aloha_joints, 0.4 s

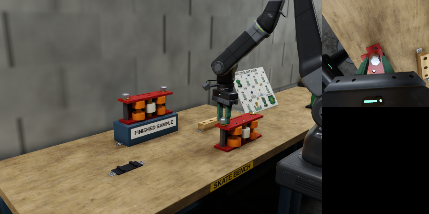R joints -18 28 107 0 45 -56, 440 59 128, 0 1 -100, 96 -28 0, 39. Torso joints 510. Base. Camera -263 1031 504, 72 -64 -26, -67 -74 -1
[-0.320, 0.495, 1.864, 0.008, 0.782, -0.970, 0.35, 0.510, 0.000, 0.000, 0.000]

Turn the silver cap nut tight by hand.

[-0.327, 0.495, 1.868, -0.001, 0.776, -1.817, 0.35, 0.510, 0.000, 0.000, 0.000]
